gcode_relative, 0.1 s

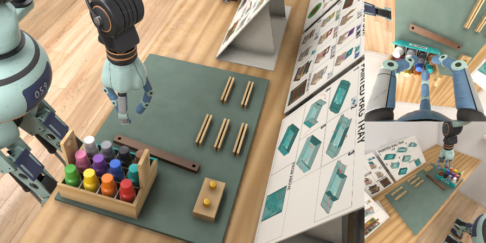R 403 -169 182, 1 0 -100, 95 -32 1, 32, tips 0 -24 147, 21 12 147, -21 12 146. Base. Camera 676 -772 821, -17 68 -72, 97 26 2

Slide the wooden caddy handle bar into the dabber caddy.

G91 G1 X0.4 Y6.6 Z0.1 A0.1 B-0.2 C-7.8 S32.5
